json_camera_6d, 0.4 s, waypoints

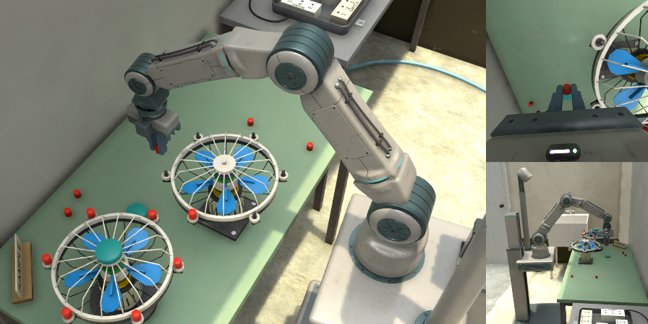R -197 -36 1376, 0 63 77, 85 41 -34, 16. Base. Camera 1199, 0 -64 -77
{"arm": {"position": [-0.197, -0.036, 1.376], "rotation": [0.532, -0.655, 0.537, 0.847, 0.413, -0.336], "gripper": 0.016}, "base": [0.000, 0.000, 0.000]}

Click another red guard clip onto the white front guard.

{"arm": {"position": [-0.125, -0.085, 1.334], "rotation": [0.522, -0.662, 0.538, 0.853, 0.402, -0.333], "gripper": 0.000}, "base": [0.000, 0.000, 0.000]}
